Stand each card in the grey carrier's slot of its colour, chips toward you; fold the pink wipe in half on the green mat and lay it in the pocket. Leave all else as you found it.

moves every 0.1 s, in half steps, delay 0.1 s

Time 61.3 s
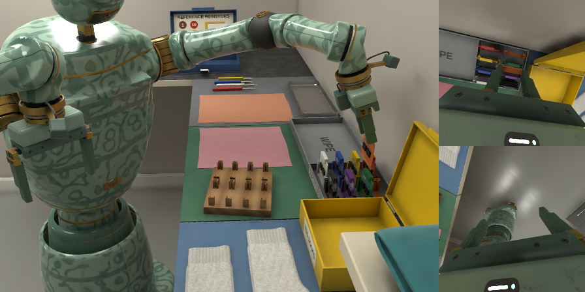C527 R429607418500600500431500428110e360565398 L582610468533594501503500400039e530567532

L545520489
L527536492
L510548495
L502552496
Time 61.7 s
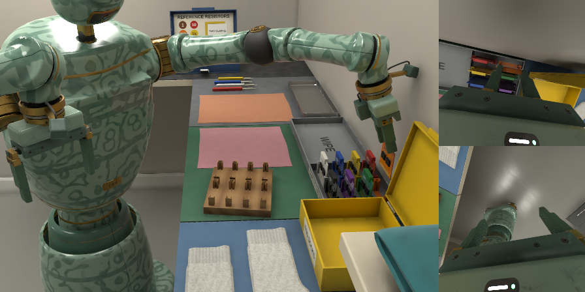C527 R429607418500600500431500428110e360565398 L591616466533594501503500400039e526573521

L498534498
L498510500
hold
L498498500
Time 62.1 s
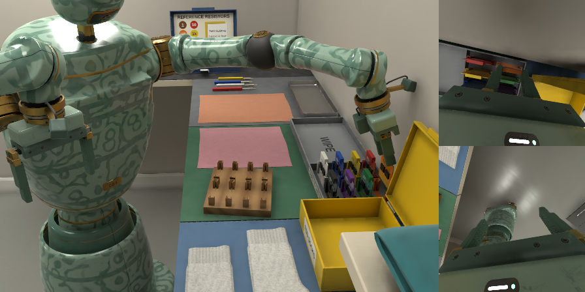C527 R429607418500600500431500428110e360565398 L591622466534594501503500400039e527576522

L498502500
L496514502
L494526504498500500500
L496530502
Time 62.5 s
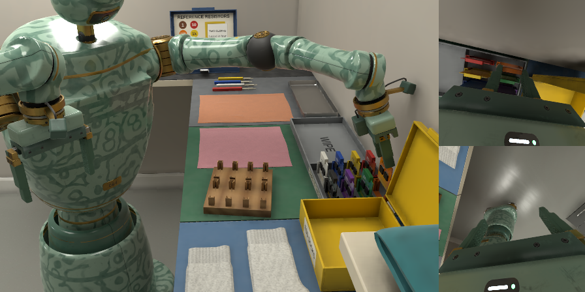C527 R429607418500600500431500428110e360565398 L590624466534594501503500400039e528577523

L498528500
L498526500500502502500
L498522500
L496518500
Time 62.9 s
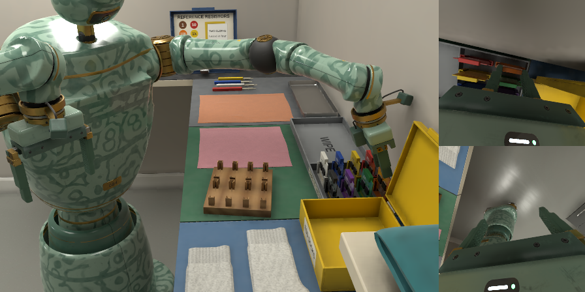C527 R429607418500600500431500428110e360565398 L591630466534594500503499400039e529580525

L496512500
L496506500
L496502500500500500515
hold
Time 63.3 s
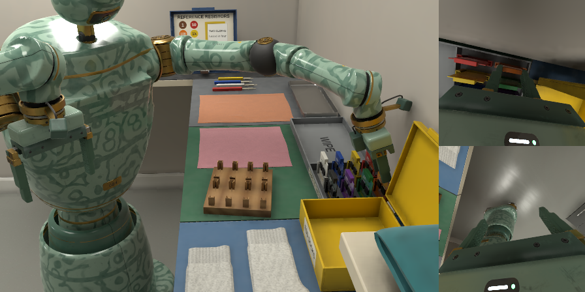C527 R429607418500600500431500428110e360565398 L590633466534594500503499400054e530581525

hold
hold
R500500504500504500460 L498496502
R503506512500520500460 L496482502
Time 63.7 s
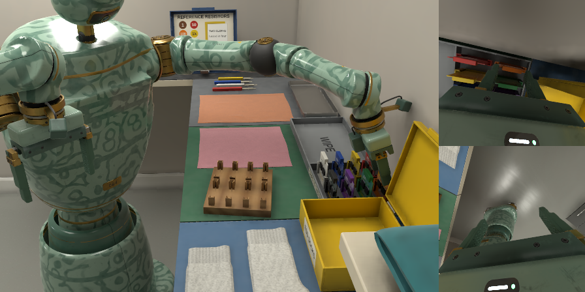C527 R429607418500600500431500428109e360565398 L590633466534594500503499400054e530581525

R509514521500538500460 L492466501
R510518525500546500460 L480452501
R510518525500548500473 L464448501500504502475e504460524
R510516525500548500500 L441460506504528504500
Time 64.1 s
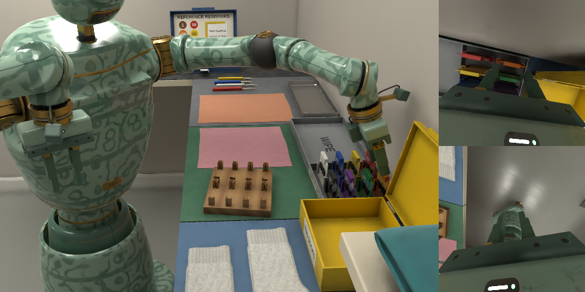C527 R432611422500600500414500450028e363566397 L587625466534594500503499400054e530578527

R510516527500546500500 L419480508510556505500
R512516527500546498500 L403496511514572507500
R512516525500546498500 L393506515516580507500
R510518525500548500500 L389510514515586509500
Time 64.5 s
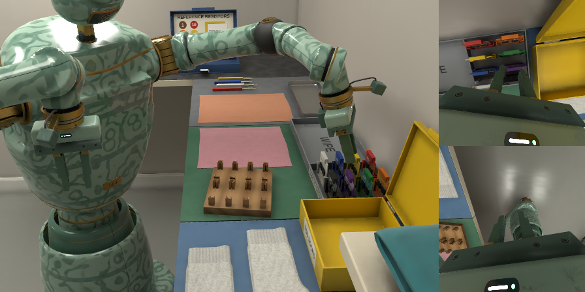C527 R434614427500600500402500482028e368567396 L569622468530595493461506408029e533572540

R510518525500548500500 L387510514515586509500
R512516525500546500500 L387512516517584509500
R512516525500548498500e526502498 L385512516517586509500
R510518527500548498500 L387510516515586509500
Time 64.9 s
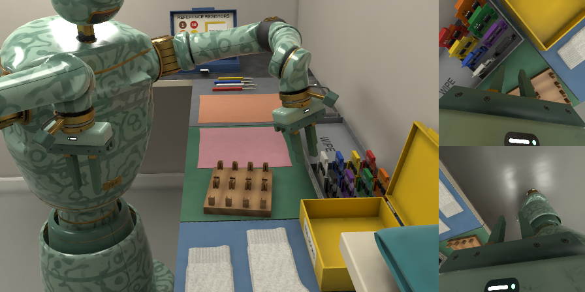C527 R437618432500600500402500518028e375569395 L545624471520597489414511450029e536573549

R510518527500548500500 L386510518515586509500
R510518527500548500500 L386510518515586509500
R512520529500546500500 L386512518517588509500
R512520529500540498500 L390512522518586507500
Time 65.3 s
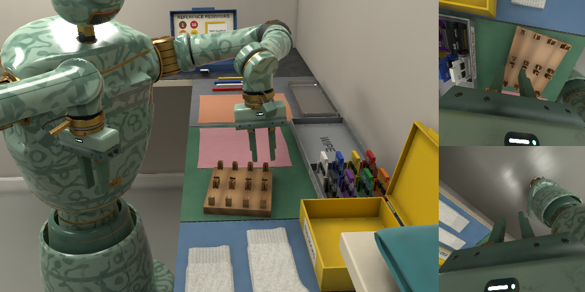C527 R439623438500600499414500552028e381570394 L522626475508599491401509512029e536576550

R512522529500534498500 L396512527516582507500
R512522531502520500500 L401514533512568507500
R512522531 L411516538510550507500
R512524533 L419518542506526504500
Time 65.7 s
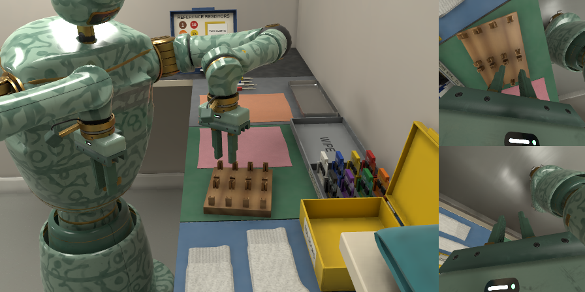C527 R442627445500600500426500568028e389573394 L500629480502600498422502562029e536577545

R512524535500500498500 L424518549
R512524535 L432520553
R512524533 L440520554
R507516521 L462512533
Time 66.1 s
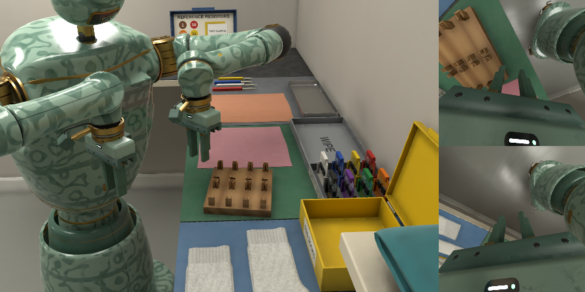C527 R445633452500600500426500568028e398576396 L485633491501600499426501568029e535577543

L485504511
hold
L500500502
hold
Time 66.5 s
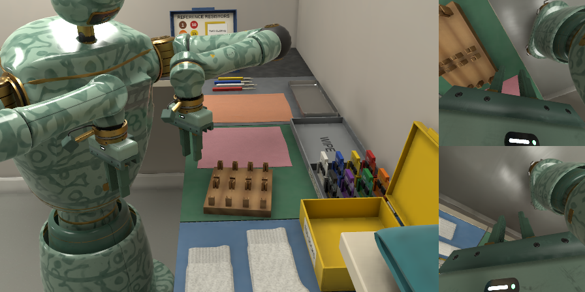C527 R446635453500600500426500568028e401577396 L482635494500600500426500567029e535577543

L500500500500502500500
B500500502
L498498500 B500500510
B500500522
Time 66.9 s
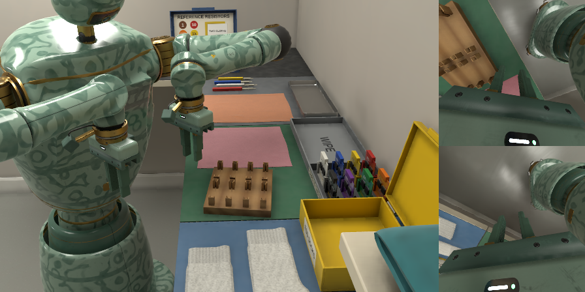C527 R446635454500600500426500567028e401577396 L482635494500600500426500568029e535577543

B500500534
B499500545
L500500502 B499500554
B500500562
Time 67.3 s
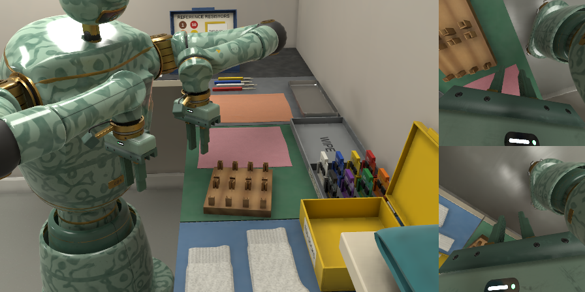C527 R455635460500600500419500558028e414577398 L486635504500600500419500559029e534577556

B500499568
B499499573
B499499577
B499500579
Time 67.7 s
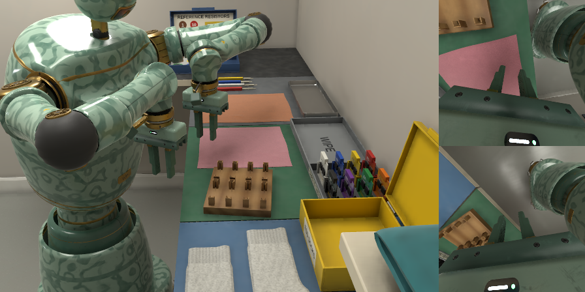C527 R469635474500600500408500540028e441577404 L491635524500600500409500541029e527577584

B499500578
B500499575
B500499570
B499500563
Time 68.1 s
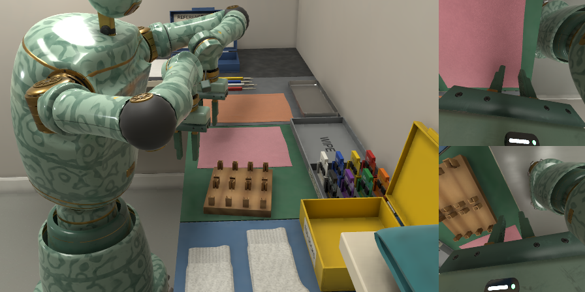C527 R481634493500600500402500518028e471577418 L491635546500600500402500519029e512577613

B499500557
B500500548
B500499538
R500500500 B500499525
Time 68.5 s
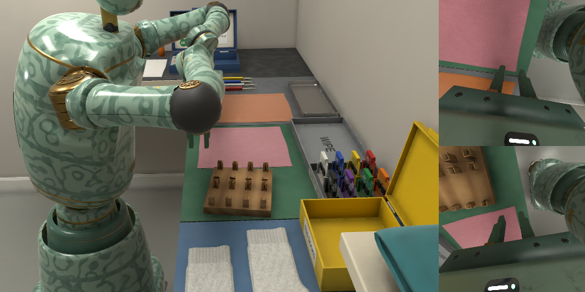C527 R487634507500600500400500502028e489577433 L488635561500600500400500503029e496577632

B500500514
hold
hold
hold
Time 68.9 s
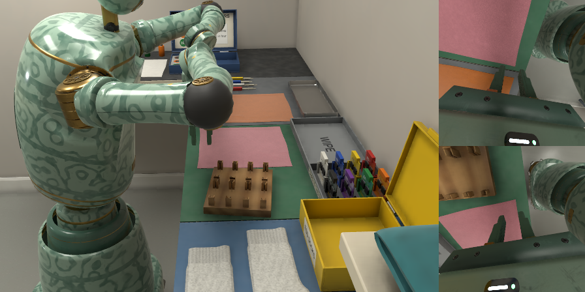C527 R488635511500600500400500498028e495577438 L487635565500600500400500499029e491577637

R498524502500500496500 L496522498500500496500
R496548504501500492500 L494544496501500492500
R496552502 L494548496
R498544500 L496542498
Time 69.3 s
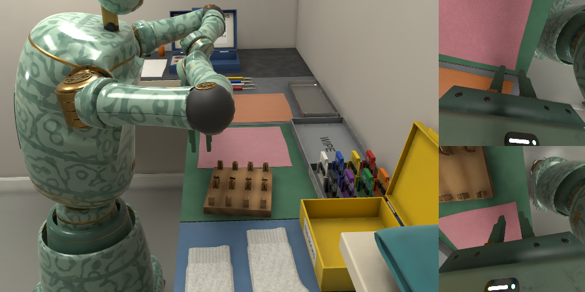C527 R487643511504600500400504499028e496581439 L486642564504600500400504499029e493582635

R498534500 L498534500
R498528500 L498530502
R500522500 L498522500
R500516500 L498516500
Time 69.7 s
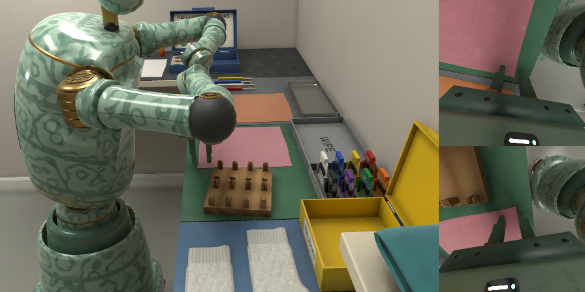C527 R487649510504600500400504498028e496585439 L486649564504600500400504499029e494587635

R498508500
hold
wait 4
R500498502
hold
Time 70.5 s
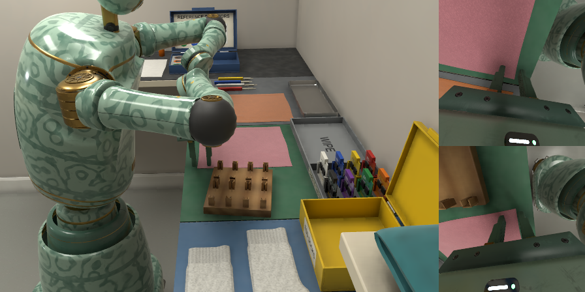C527 R487651510504600500400504498028e496586439 L486650564504600500400504499029e494588635

hold
hold
R500502500 L500504500
R500506500
R498506500
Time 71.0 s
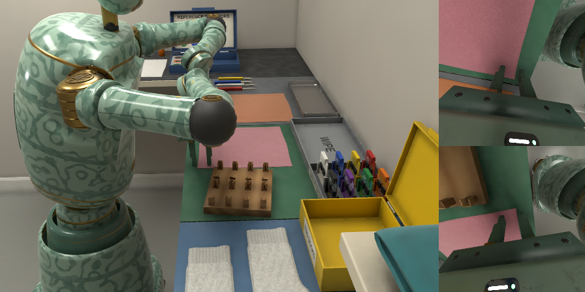C527 R487651511504600500400504498028e496586439 L486650564504600500400504499029e494588635

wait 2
R502504500500500500495 L502506500500500500495
R504504500500500502491 L504506500500500500490
R506504500 L508506501
R504504500500500500494 L504506500500498500494
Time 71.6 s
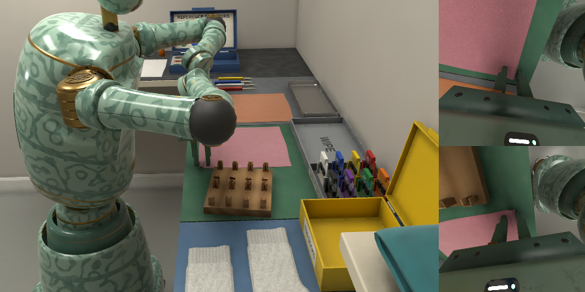C527 R488651511504600500400504498019e496586440 L486650564504600500400504499019e494588635

R506504500 L506506500
R504504500500500500496 L504506500500500502496
R506504498 L506506500
R506506498500500502497 L504506500500500502497
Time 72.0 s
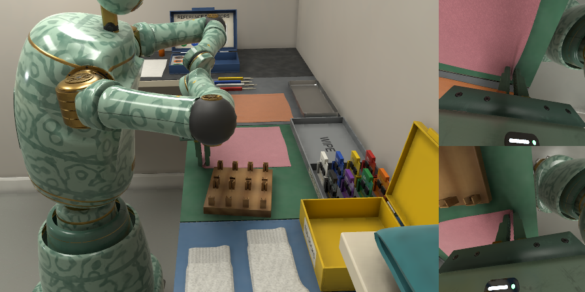C527 R489651511504600500400504498008e496586439 L488649564504600500400504499008e493588635

R508506501 L506506500
R508506501 L506506500
R510506501 L508506501
R512506499 L510506501
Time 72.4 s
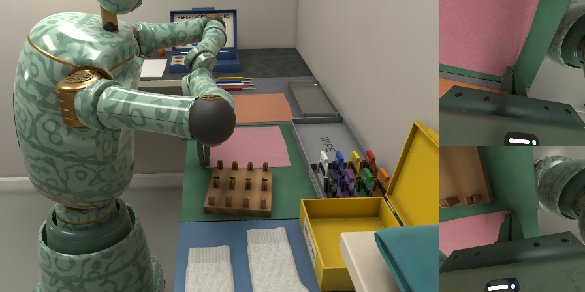C527 R489651511503600500400503498003e496586440 L488649564503600500400503499003e493588635

R510506499502500498500
hold
hold
hold
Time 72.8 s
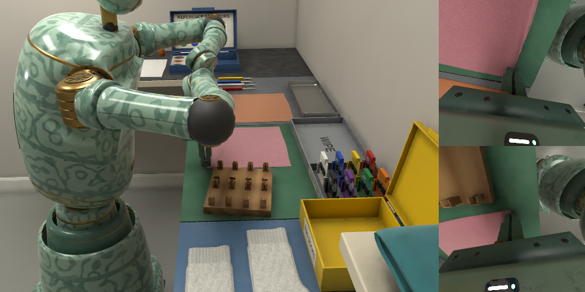C527 R490651511503600500400503498003e496586439 L489649564503600500400503498003e493588635

R510478501 L512478501
R516452499 L520452501
R520440499 L524438502
R526442500 L526440500
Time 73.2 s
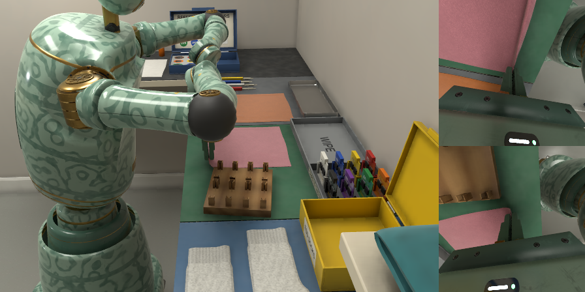C527 R493644511503600501400503498003e496583438 L492643564503600500400503498003e493584636

R536448501 L538446501e496476500
R544454501 L546452501e496478502
R550460502 L552460502e498482498
R554466502 L556466502
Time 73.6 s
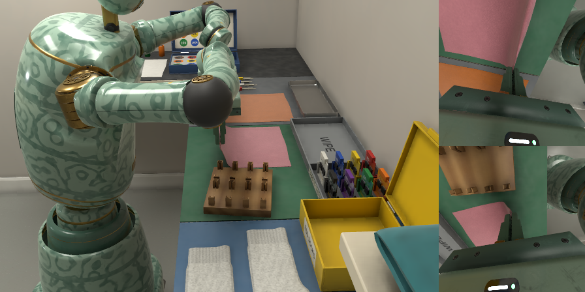C527 R501633511503600501400503499003e494576438 L500632564503600500400503499003e492577636

R560476500 L560476500
R562486500 L564484500
R562494502 L566494501500500498500
R562500502 L566502503
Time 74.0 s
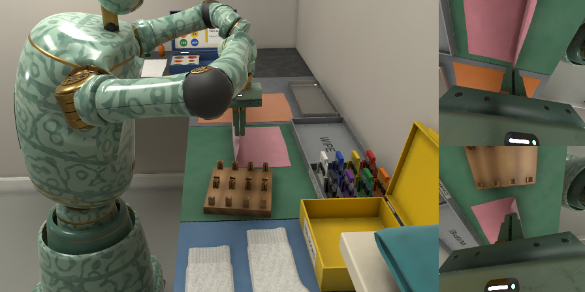C527 R514629511503600501400503499003e494573440 L514627564503600500400503499003e493576634

R562510500 L562512502
R560520500 L562522502
R556530502 L558532500
R550538503 L552540500
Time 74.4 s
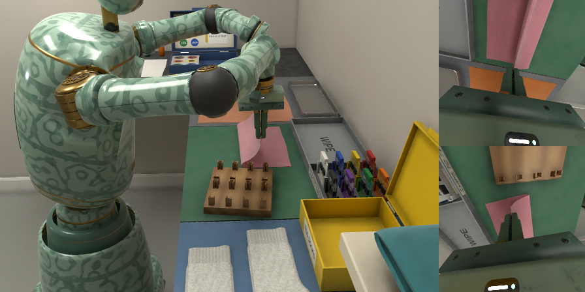C527 R529633511503600500400503499003e497574445 L529631565503600500400503499003e496581630

R542546501 L544548501
R534552500 L534554500
R524558502 L524560500
R516558501500500500509 L516560499500500498509
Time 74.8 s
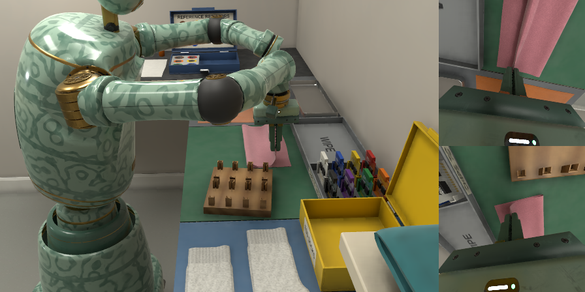C527 R537642511503600500400503499003e499579447 L537641565503600500400503499003e497587627

R512536501 L512536499
R510510501500500498506 L510512501500500498510
R508498501 L508500501
R510498501 L510500499
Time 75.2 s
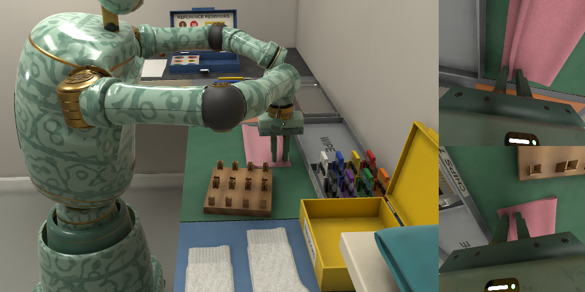C527 R539649511503600500400503498018e500583449 L540647565504600500400504499018e498592625

R516498499 L516498499
R520496499 L520494499
R520482501 L520482501
R518470501500500500510 L518470501500500500510
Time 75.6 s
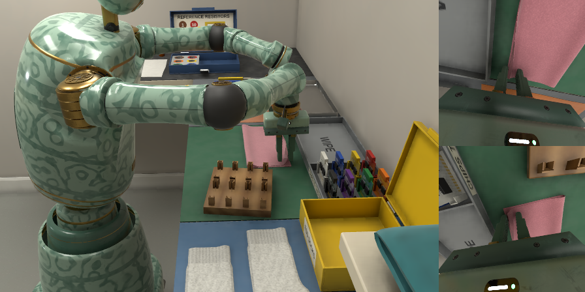C527 R543648511503600500400503498018e501583451 L543647565503600500400503499018e499593623

R508458501 L506458500
R492454499 L492454499
R464466499 L466468500
R442484498 L442486500
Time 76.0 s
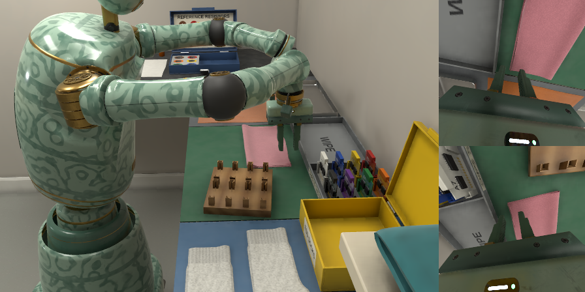C527 R543639511503600500400503498028e501579452 L544638565504600500400504499028e499588623

R434498497 L432498499
R436506498 L434504499
R440516500 L438514500
R446522500 L444524498
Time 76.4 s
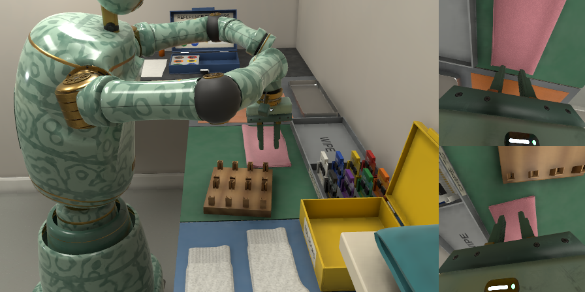C527 R530640511504600500400504499028e498578446 L530638565504600500400504499028e496586629

R448526498 L446528498
R452526499 L450526498
R470516500 L466516500
R488506501
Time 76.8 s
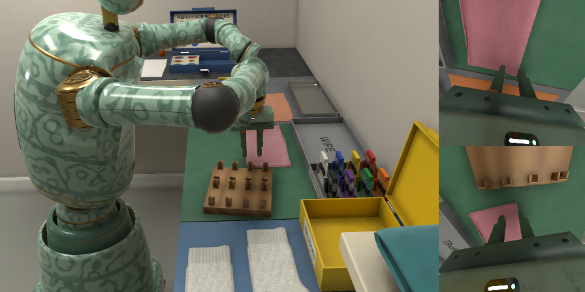C527 R520645511503600500400503498028e497581442 L519644564504600500400504499028e495588633

hold
hold
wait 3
L498500502
hold
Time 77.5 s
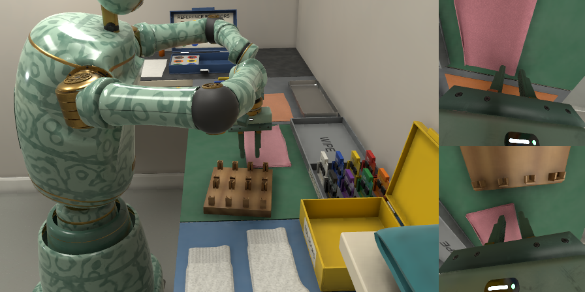C527 R519645511503600500400503498028e497581442 L519644564504600500400504499028e495588633

hold
hold
R500506494500500502500 L498504500500500504500
R501514492500500506500 L496512500499500508500
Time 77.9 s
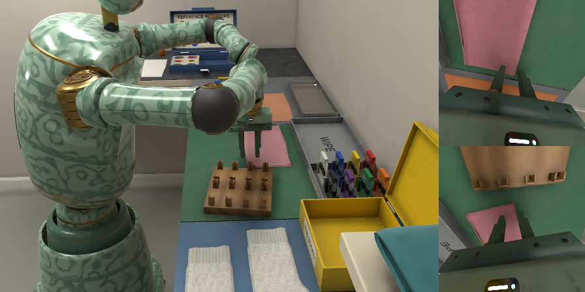C527 R519645511503600500400503498028e497581442 L519644565503600500400503499028e494588633

R500518494 L496518500e500522500
R500518498 L498518500
R498516500 L498516502
R498514500 L498514500
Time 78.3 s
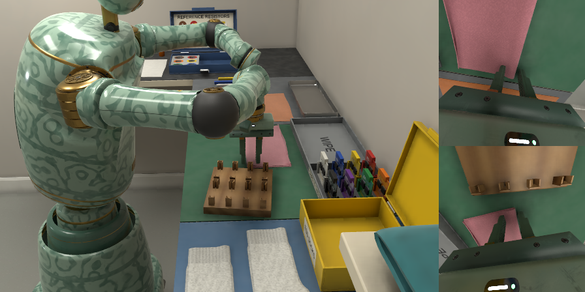C527 R519650510500600500400500498028e497584442 L518649565500600500400500499028e494592633

R500508500 L498510500
hold
hold
R502506500500500502496 L502506500498500502495
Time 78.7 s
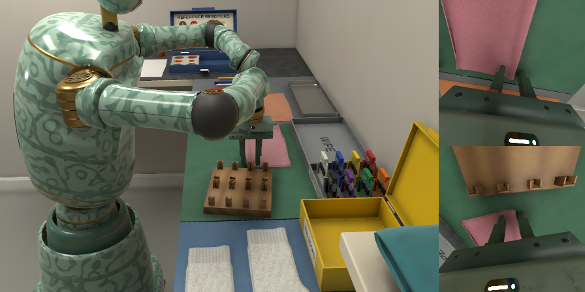C527 R520650510501600500400501498028e497584442 L518649565501600500400501498028e494592633

R504506500500500502491 L504506500498500502491
R504506500 L504506500
R502506500502500500493 L504506500500500502494
R504506500 L506506500
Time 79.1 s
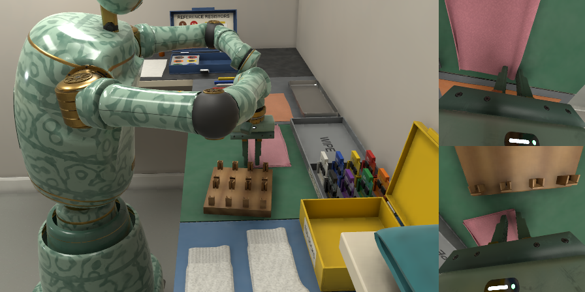C527 R520650510501600500400501498013e497584442 L519649565501600500400501498013e494593633

R506506500500500502496 L504506500500500500497
R508506501 L506506500
R508506501500500500497 L506506500500500502497
R508506499 L508506501
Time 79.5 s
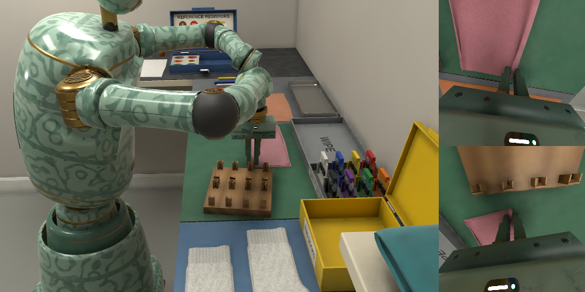C527 R521650510500600500400500499007e498584443 L520649565500600500400500498004e495593633

R508506499 L508506501500500500495
R510506499 L510506501
R510506499 L510506501
hold
